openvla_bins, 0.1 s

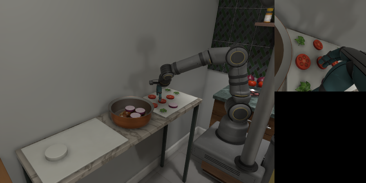R 129 30 1131, -3 91 41, -2 -41 91, 69, tips 13 -1 105, 18 80 106, 4 80 105. Base. Camera 586, 2 -92 -40

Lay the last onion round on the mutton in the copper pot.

143 125 139 128 141 133 217 128 128 128 128 128 128 128 128 128 128 128 128
